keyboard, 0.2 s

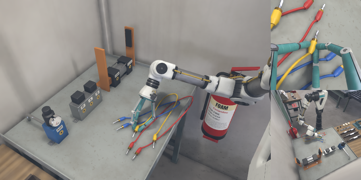R -19 749 609, -38 74 -55, -88 -12 46, 6, tips 0 -20 198, 4 2 201, -3 2 201. Base. Camera 763, -2 65 76, 100 2 0

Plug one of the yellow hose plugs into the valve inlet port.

> z45
